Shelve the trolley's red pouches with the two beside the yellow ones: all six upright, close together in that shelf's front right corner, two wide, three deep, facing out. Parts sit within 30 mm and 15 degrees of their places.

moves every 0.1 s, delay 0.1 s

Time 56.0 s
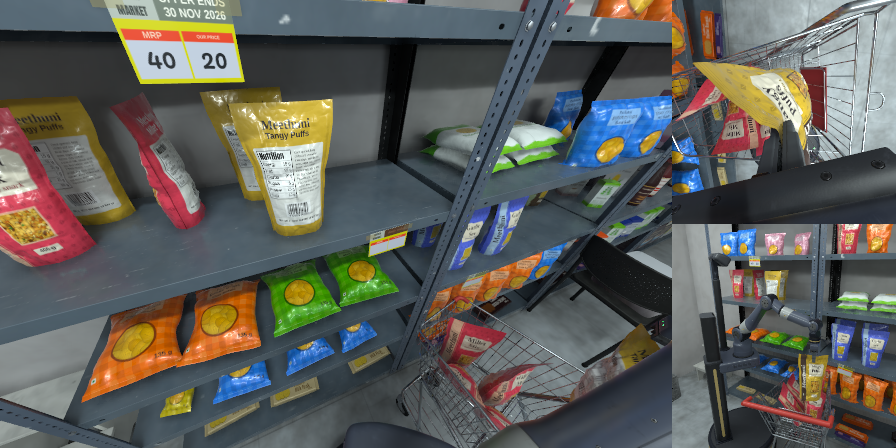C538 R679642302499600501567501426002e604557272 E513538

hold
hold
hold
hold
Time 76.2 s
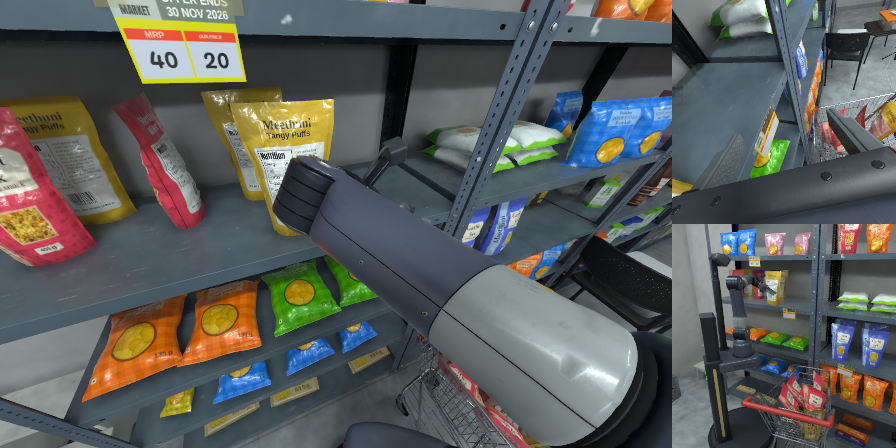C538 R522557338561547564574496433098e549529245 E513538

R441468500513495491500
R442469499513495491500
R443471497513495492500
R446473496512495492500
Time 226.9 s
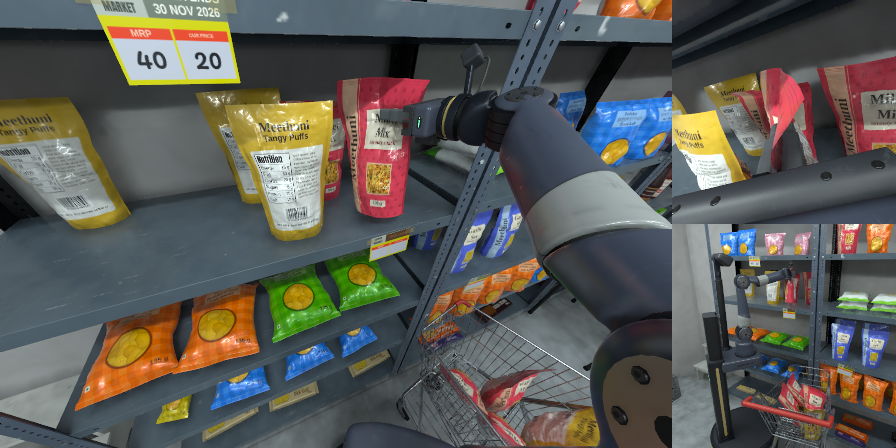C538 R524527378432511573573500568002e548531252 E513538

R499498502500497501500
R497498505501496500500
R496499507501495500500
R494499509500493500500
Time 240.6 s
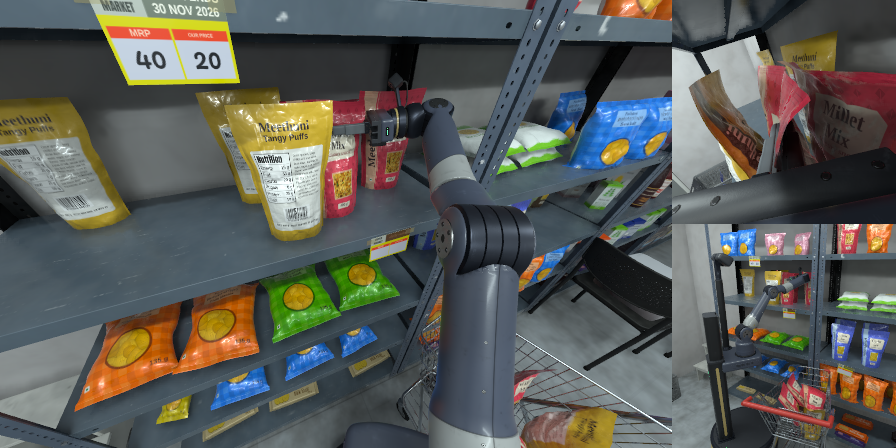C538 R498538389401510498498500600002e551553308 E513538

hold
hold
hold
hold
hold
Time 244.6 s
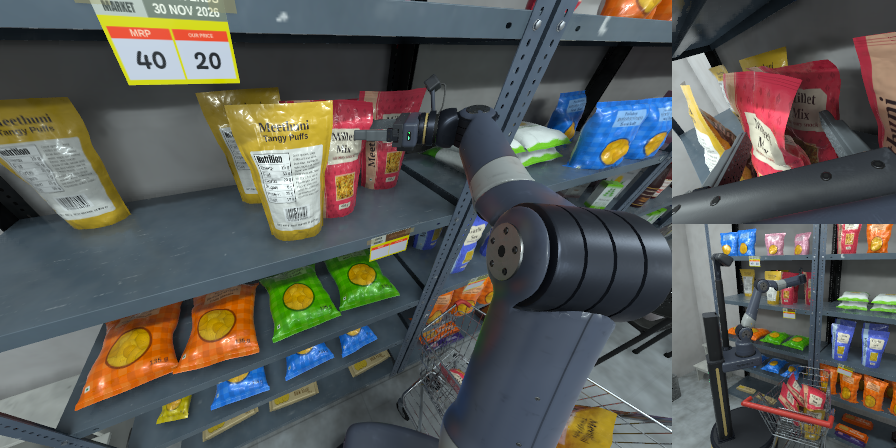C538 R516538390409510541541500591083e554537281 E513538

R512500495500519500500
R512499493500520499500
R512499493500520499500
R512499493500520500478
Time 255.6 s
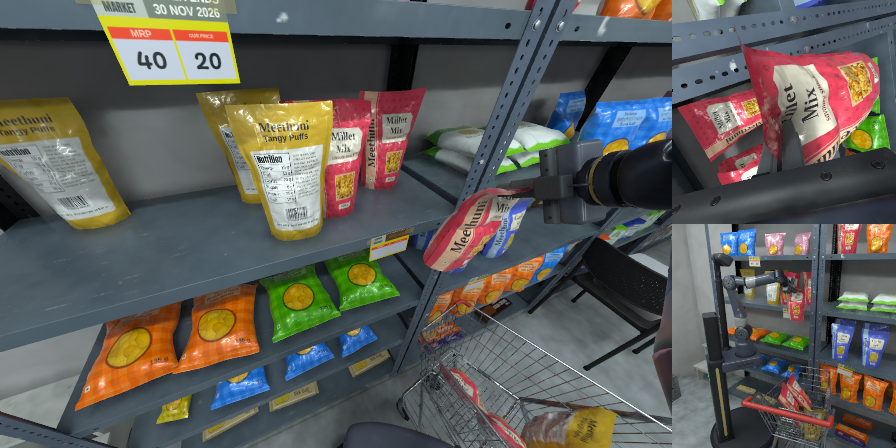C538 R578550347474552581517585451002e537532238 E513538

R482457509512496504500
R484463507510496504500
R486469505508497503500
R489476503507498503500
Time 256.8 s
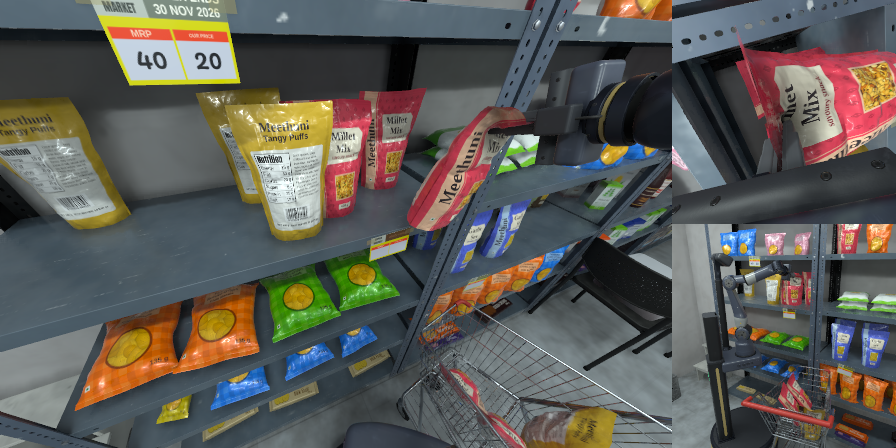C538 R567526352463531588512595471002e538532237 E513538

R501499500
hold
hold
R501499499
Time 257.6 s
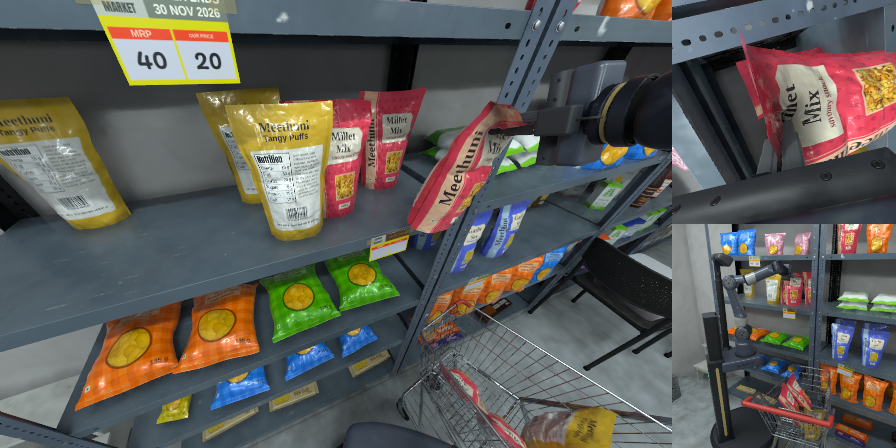C538 R567526352463531588512595471002e538532237 E513538

hold
hold
hold
hold
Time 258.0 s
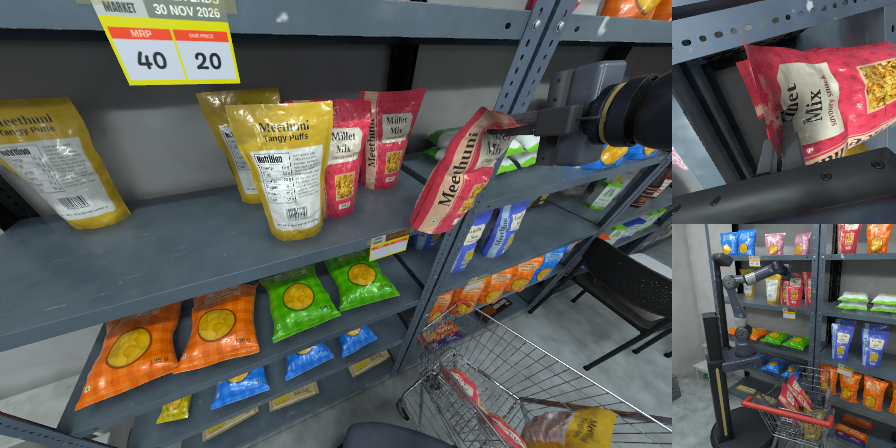C538 R567526352463531588512595471002e538532237 E513538

hold
hold
hold
R501499500501500500500
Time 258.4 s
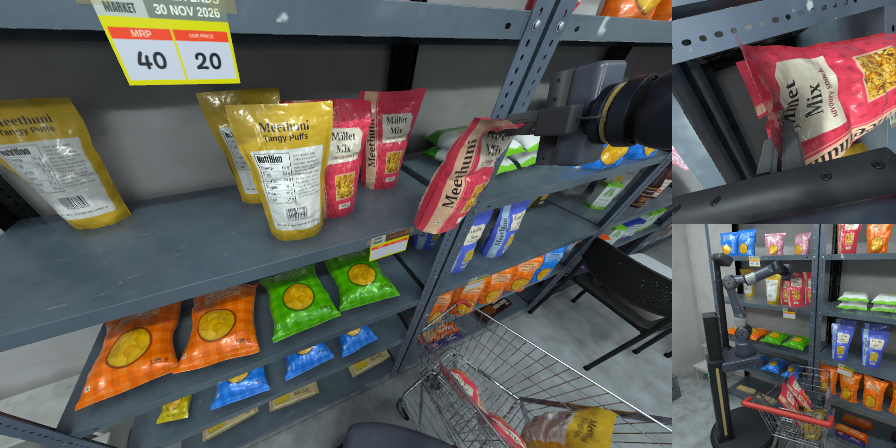C538 R567526352463531588512595471002e538532237 E513538

hold
hold
hold
hold
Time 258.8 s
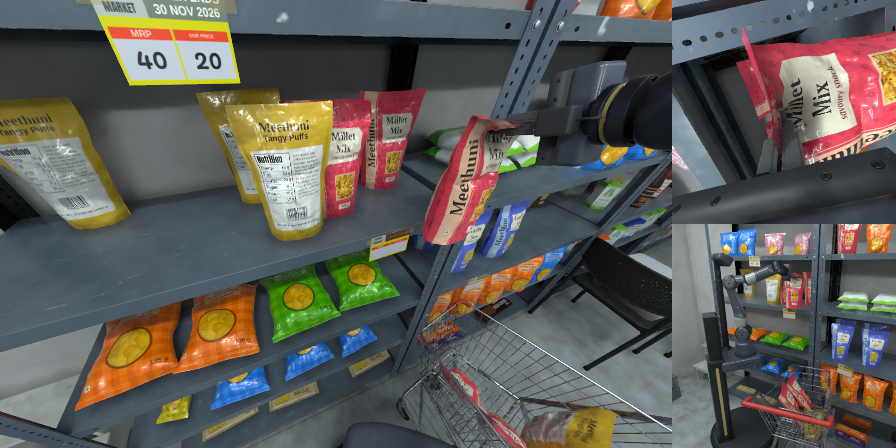C538 R567526352463531588512595472002e538532237 E513538

hold
hold
hold
hold
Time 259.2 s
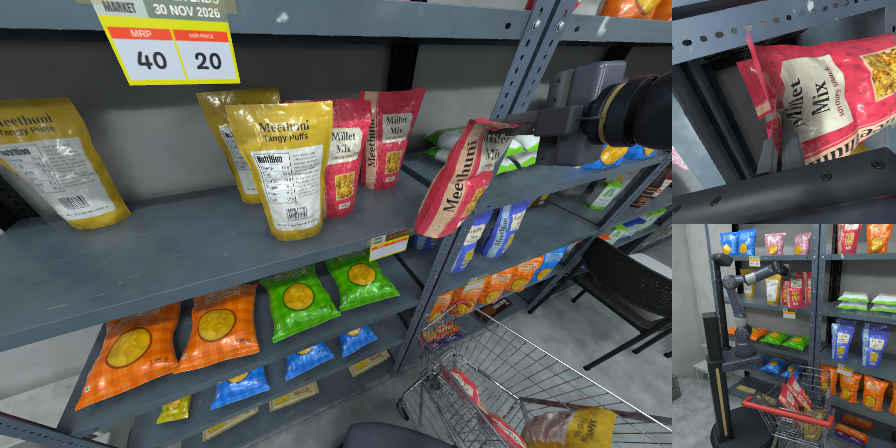C538 R567526352463531588512595472002e538532237 E513538

hold
hold
hold
hold
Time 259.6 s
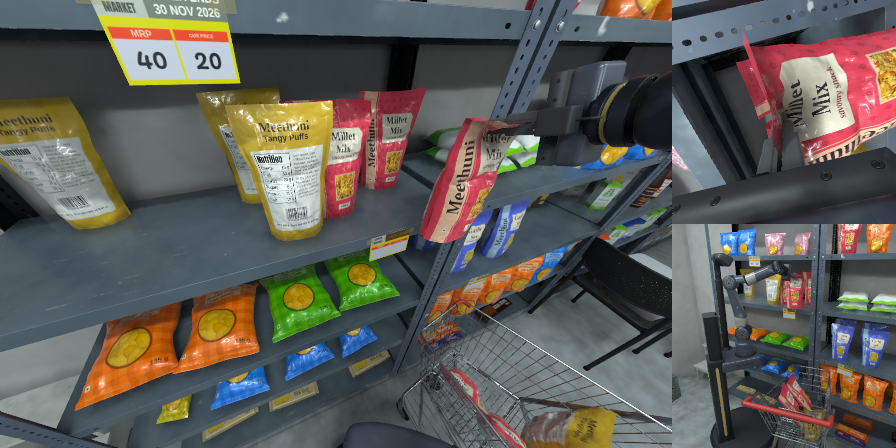C538 R567526352463531588512595472002e538532237 E513538

hold
hold
hold
hold
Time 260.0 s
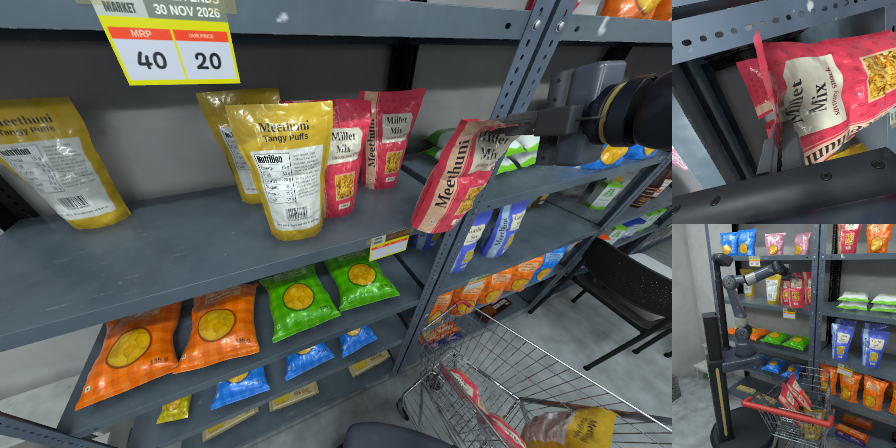C538 R567526352463531588512595472002e538532237 E513538

hold
hold
hold
hold
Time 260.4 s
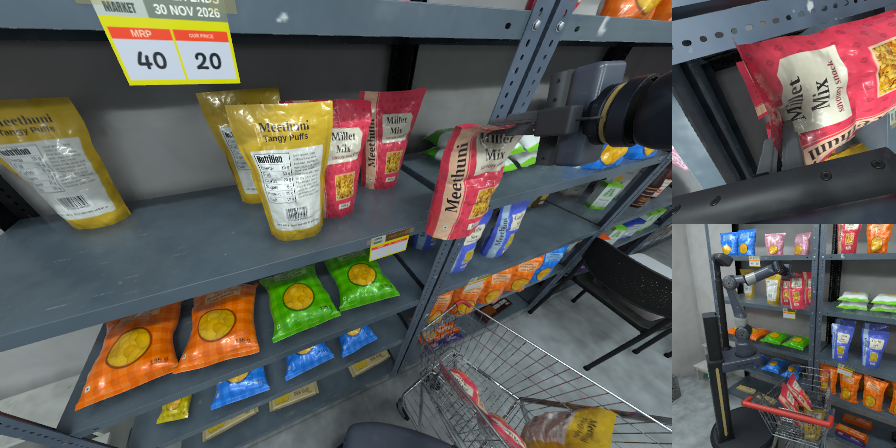C538 R567526352463531588512595472002e538532237 E513538

hold
hold
hold
hold
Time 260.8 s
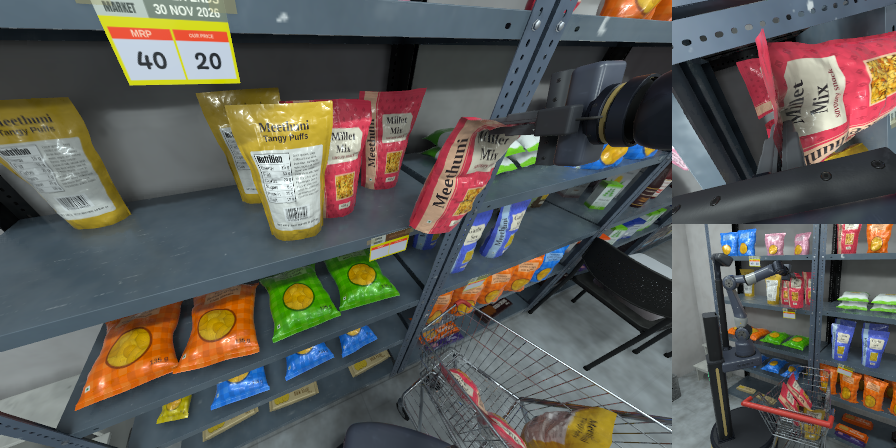C538 R567526352463531588512595472002e538532237 E513538

hold
hold
hold
hold
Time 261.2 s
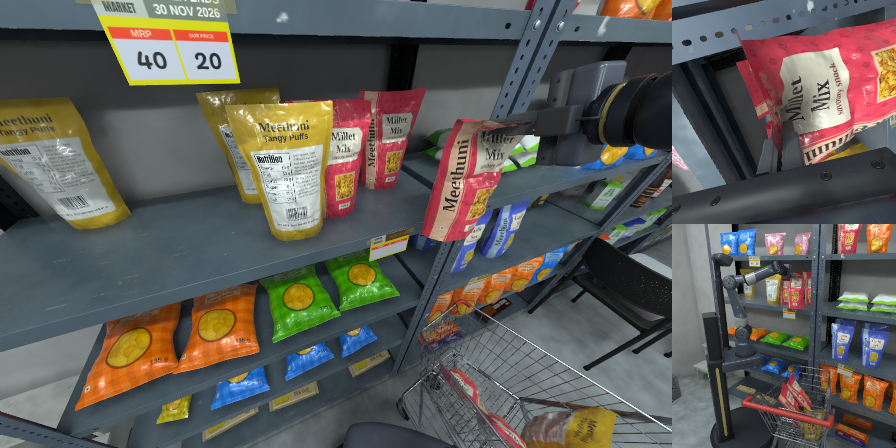C538 R567526352463531588512595472002e538532237 E513538

hold
hold
hold
hold
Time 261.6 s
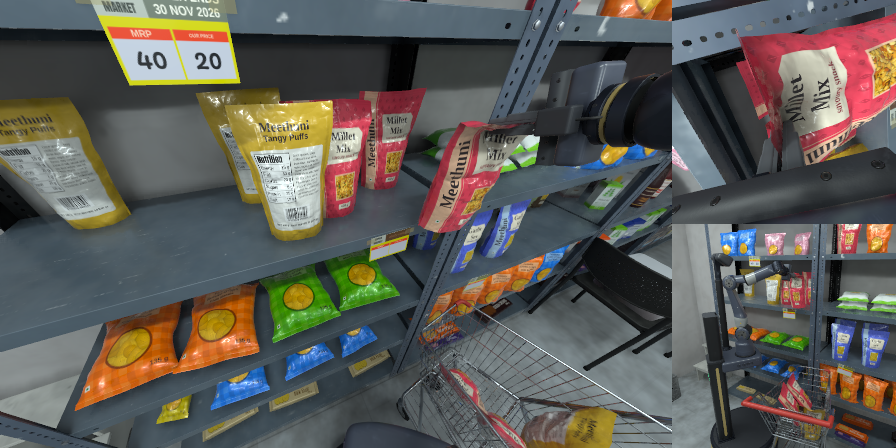C538 R567526352463531588512595472002e538532237 E513538

hold
hold
hold
hold
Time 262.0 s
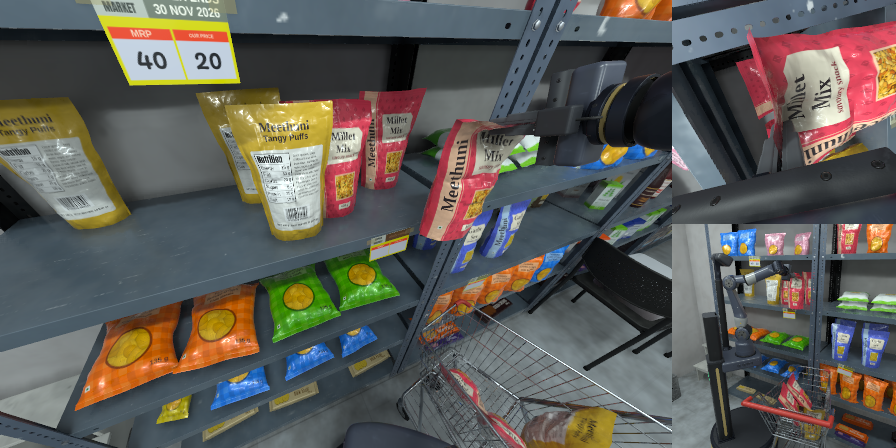C538 R567526352463531588512595472002e538532237 E513538

hold
hold
hold
hold
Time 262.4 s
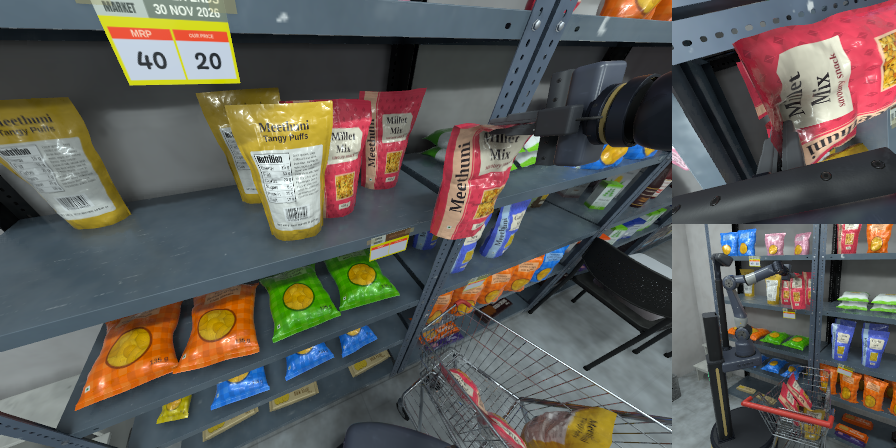C538 R567526352463531588512595472002e538532237 E513538

hold
hold
hold
hold
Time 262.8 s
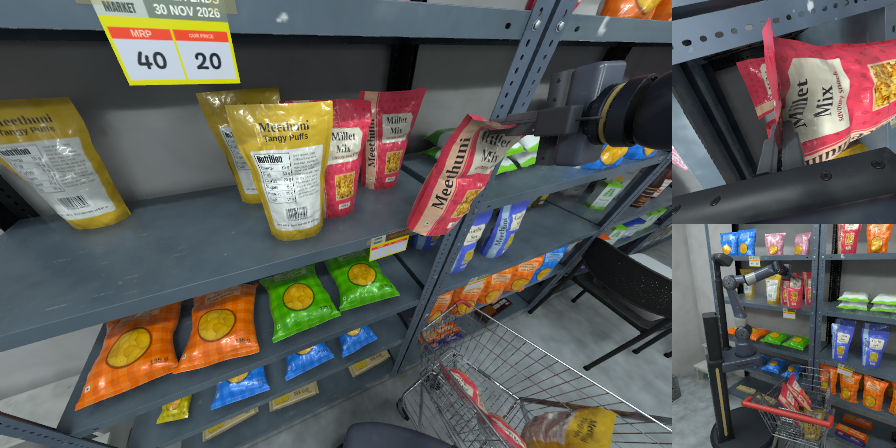C538 R567526352463531588512595472002e538532237 E513538

hold
hold
hold
hold
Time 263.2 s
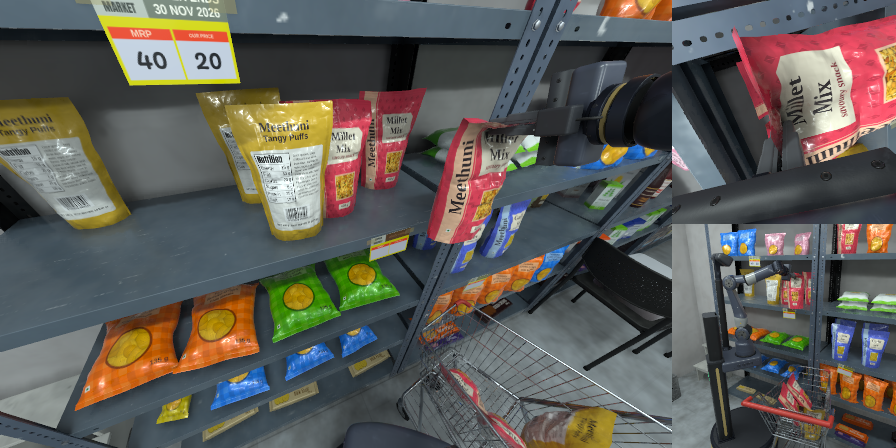C538 R567526352463531588512595472002e538532237 E513538

hold
hold
hold
hold
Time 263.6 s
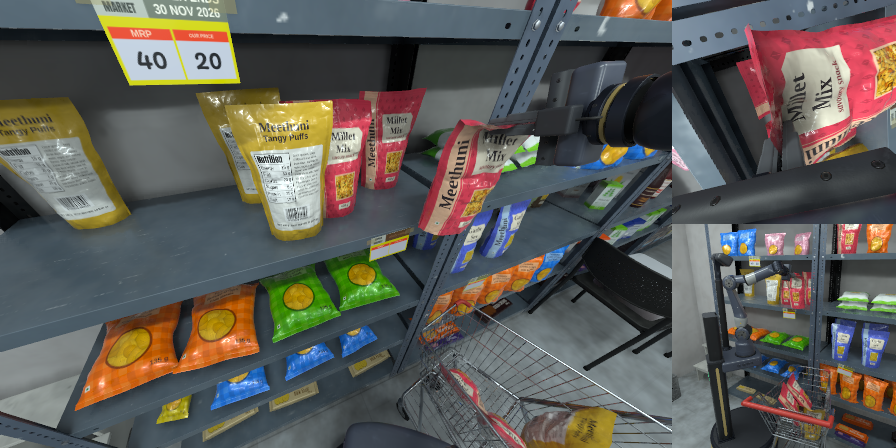C538 R567526352463531588512595472002e538532237 E513538

hold
hold
hold
hold
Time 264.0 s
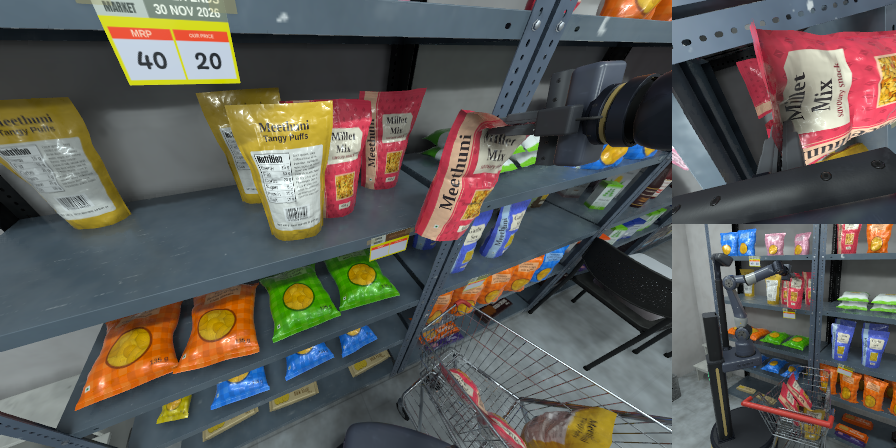C538 R567526352463531588512595472002e538532237 E513538

hold
R500499499
hold
hold
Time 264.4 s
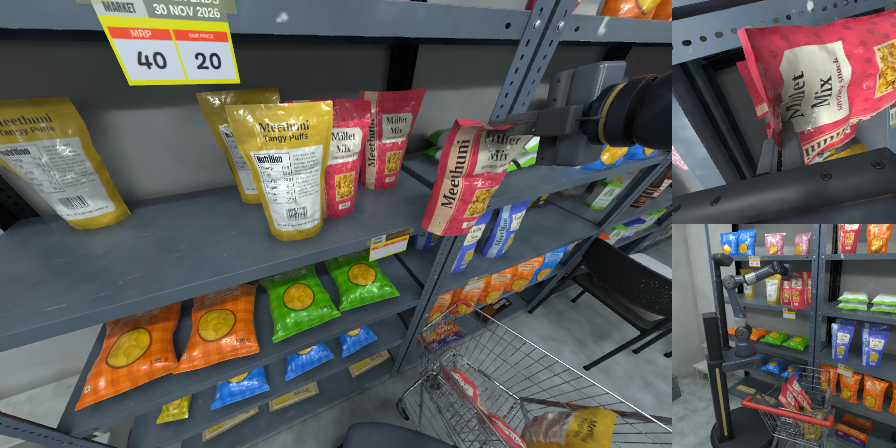C538 R567526352463531588512595472002e538532237 E513538

hold
hold
hold
hold
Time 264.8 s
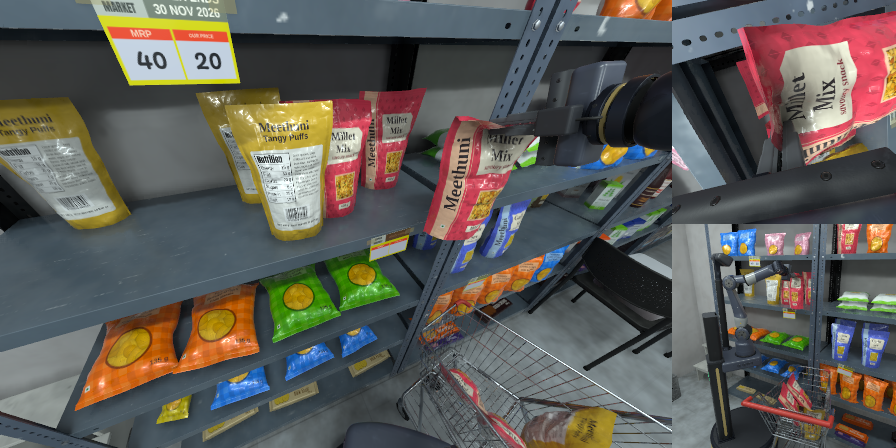C538 R567526352463531588512595472002e538532237 E513538

hold
hold
hold
hold
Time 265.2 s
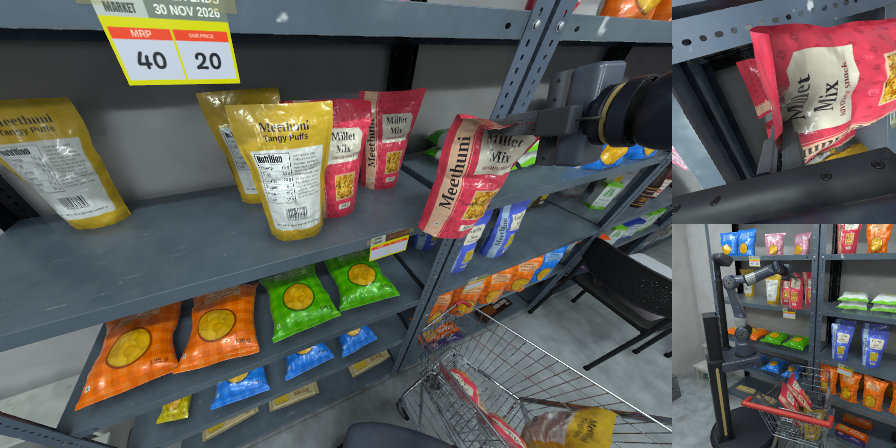C538 R567526352463531588512595472002e538532237 E513538

hold
hold
hold
hold
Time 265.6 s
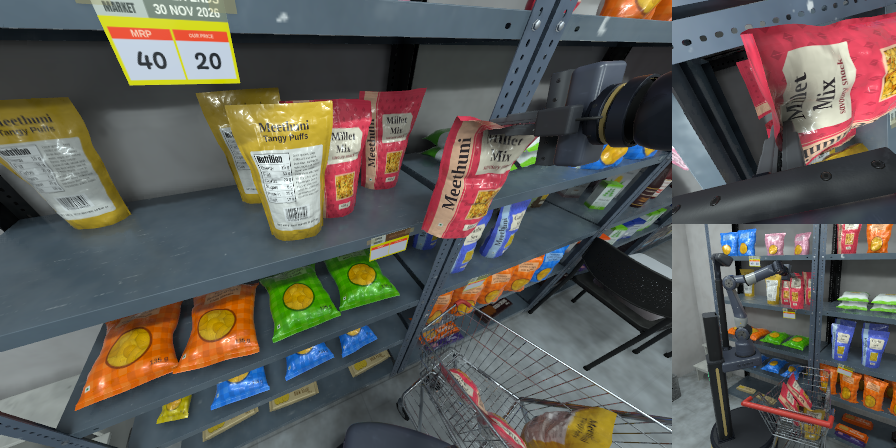C538 R567526352463531588512595472002e538532237 E513538

hold
hold
hold
hold
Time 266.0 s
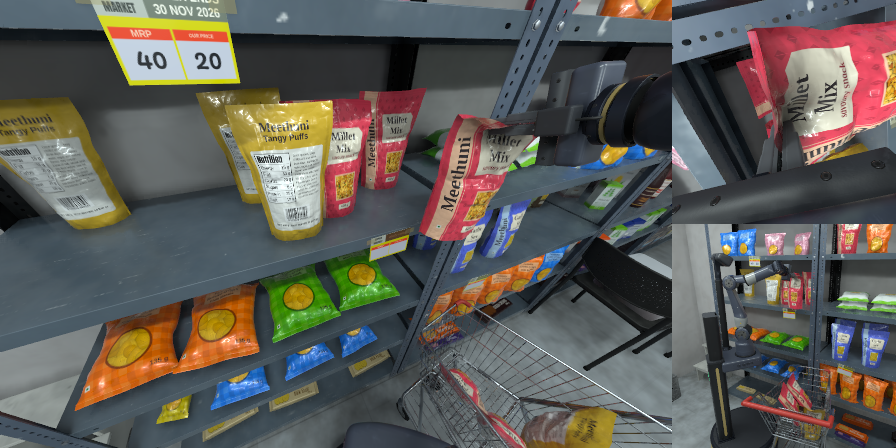C538 R567526352463531588512595472002e538532237 E513538

hold
hold
hold
hold
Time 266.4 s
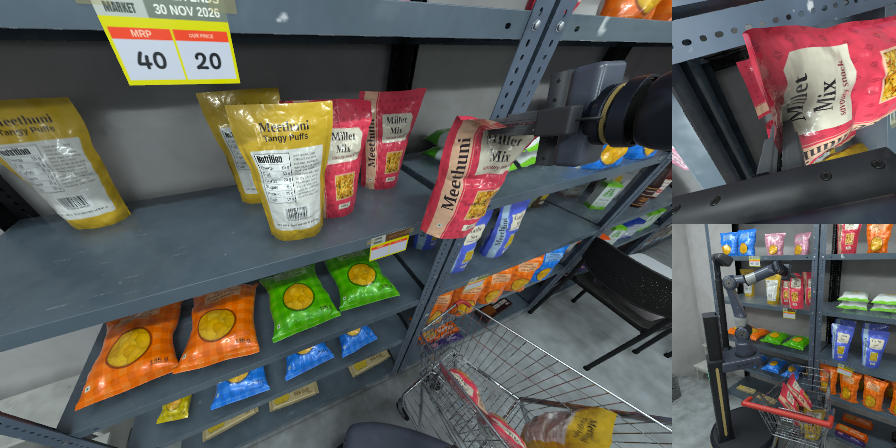C538 R567526352463531588512595472002e538532237 E513538

hold
hold
hold
hold
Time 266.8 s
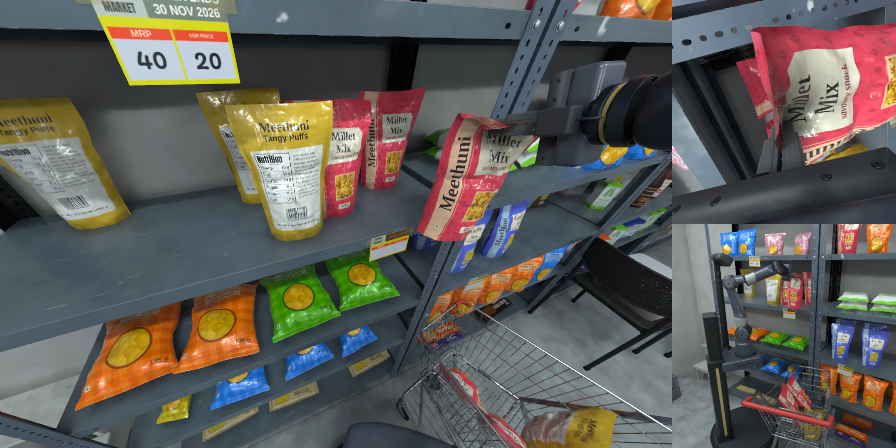C538 R567526352463531588512595472002e538532237 E513538

hold
hold
hold
hold
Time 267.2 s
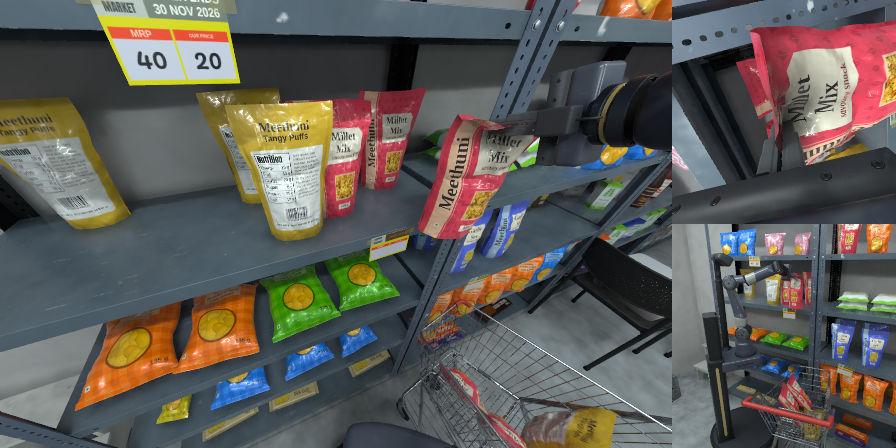C538 R567526352463531588512595472002e538532237 E513538

hold
hold
hold
hold
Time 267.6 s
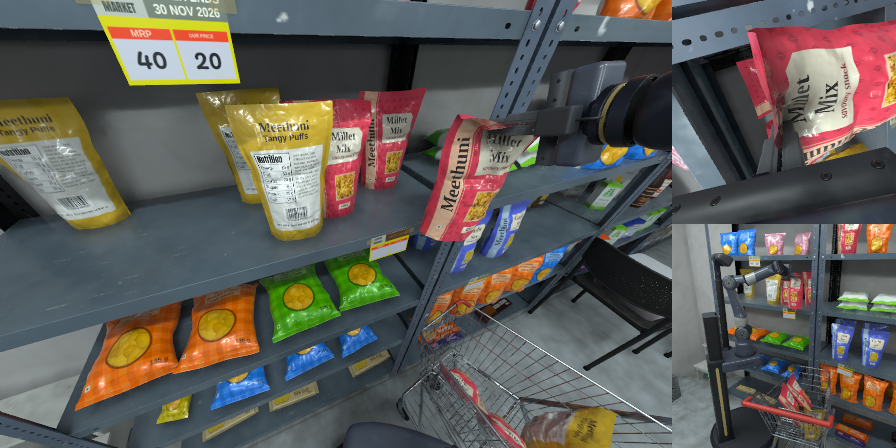C538 R567526352463531588512595472002e538532237 E513538

hold
hold
hold
hold
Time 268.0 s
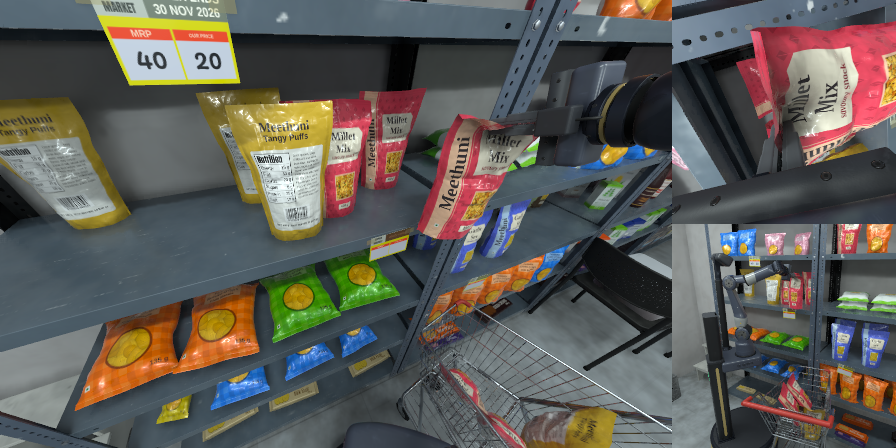C538 R567526352463531588512595472002e538532237 E513538

hold
hold
hold
hold
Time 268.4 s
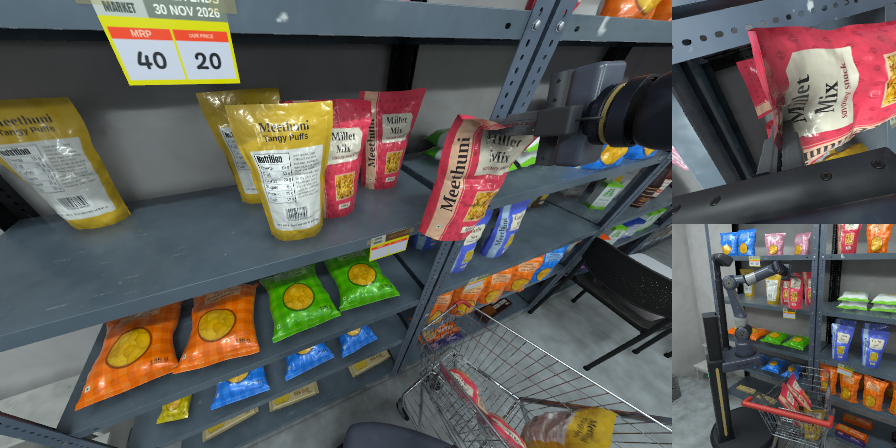C538 R567526352463531588512595472002e538532237 E513538

hold
hold
hold
hold
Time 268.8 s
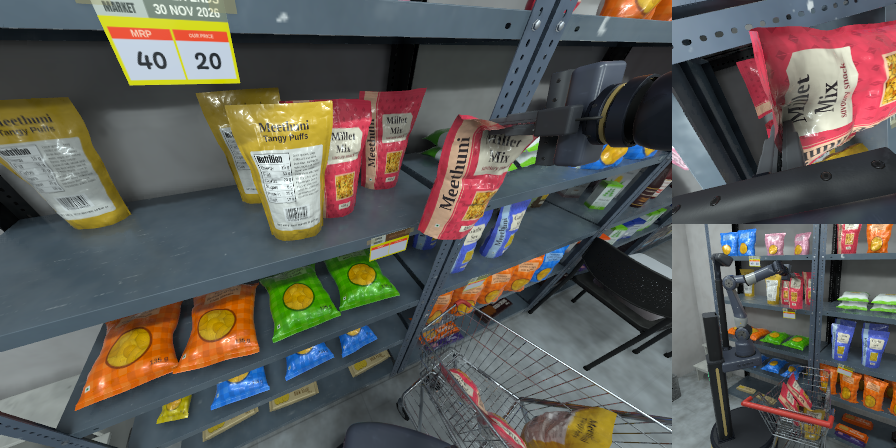C538 R567526352463531588512595472002e538532237 E513538

hold
hold
hold
hold
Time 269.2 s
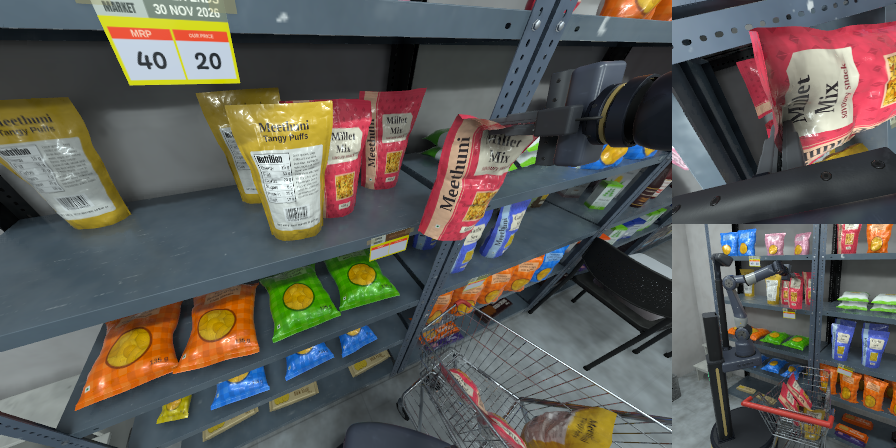C538 R567526352463531588512595472002e538532237 E513538

hold
hold
hold
hold
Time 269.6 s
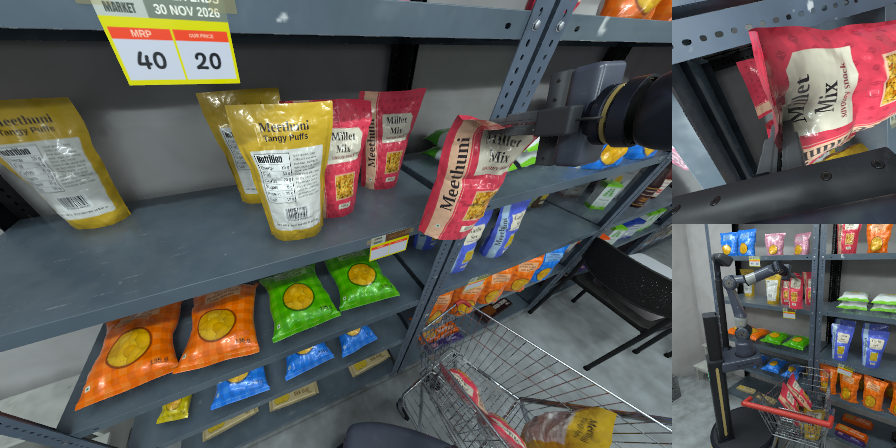C538 R567526352463531588512595472002e538532237 E513538

hold
hold
hold
hold
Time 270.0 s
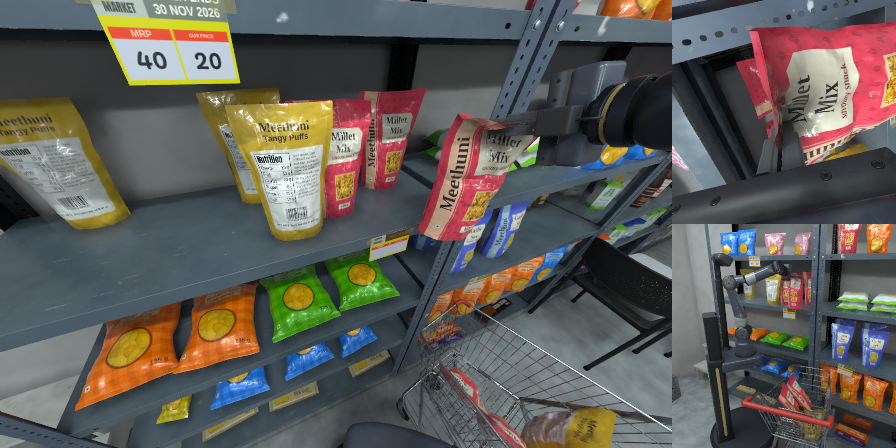C538 R567526352463531588512595472002e538532237 E513538

hold
hold
hold
hold
